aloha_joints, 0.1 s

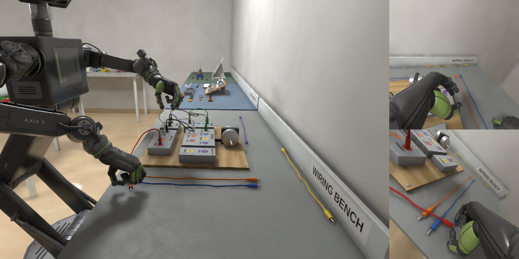R joints 40 78 -68 115 44 -38 40, 425 -334 3, 0 -1 -100, 97 24 0, 11, tips 17 28 107, 18 66 108, 6 43 74, -10 41 66, -21 39 60. L joints 76 18 -80 103 35 -58 109, 516 -128 206, 6 -70 -71, -100 -5 -4, 23, tips 15 -28 124, 24 -66 125, 6 -66 125, -10 -40 66, -22 -39 60. Torso joints 417. Base. Camera 667 -950 407, -6 94 -33, 100 7 0
[1.323, 0.323, -1.389, 1.794, 0.619, -1.013, 1.904, 0.24, 0.015, -0.028, 0.124, 0.024, -0.066, 0.125, 0.006, -0.066, 0.125, -0.010, -0.040, 0.066, -0.022, -0.039, 0.060, 0.700, 1.365, -1.181, 2.010, 0.775, -0.670, 0.697, 0.12, 0.017, 0.028, 0.107, 0.018, 0.066, 0.108, 0.006, 0.043, 0.074, -0.010, 0.041, 0.066, -0.021, 0.039, 0.060, 0.417, 0.000, 0.000, 0.000]

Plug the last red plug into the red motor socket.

[1.323, 0.322, -1.389, 1.795, 0.618, -1.014, 1.905, 0.24, 0.015, -0.028, 0.124, 0.024, -0.066, 0.125, 0.006, -0.066, 0.125, -0.010, -0.040, 0.065, -0.021, -0.039, 0.059, 0.684, 1.337, -1.187, 1.997, 0.739, -0.667, 0.701, 0.12, 0.017, 0.028, 0.107, 0.018, 0.066, 0.108, 0.006, 0.043, 0.075, -0.010, 0.041, 0.066, -0.021, 0.039, 0.060, 0.417, 0.000, 0.000, 0.000]
